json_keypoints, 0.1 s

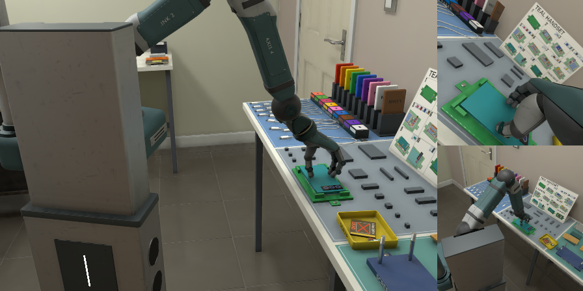R 277 -492 38, 3 1 -100, 34 -94 0, 42, tips 15 18 124, 21 75 125, 4 77 125. Base. Camera -829 -454 573, 90 21 -38, 21 -98 -3
{"arm": {"points": [273.4, -493.6, 157.7, 266.4, -463.0, 37.7, 287.4, -521.8, 37.8], "thumb": [15.1, 18.5, 124.3], "index": [20.9, 75.1, 125.4], "middle": [4.0, 76.6, 125.1]}, "base": [0.0, 0.0, 0.000]}

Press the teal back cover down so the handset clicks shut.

{"arm": {"points": [273.3, -493.6, 146.6, 266.0, -461.9, 26.7, 287.8, -522.8, 26.7], "thumb": [15.2, 16.6, 124.9], "index": [20.9, 76.4, 125.9], "middle": [3.9, 77.0, 125.7]}}
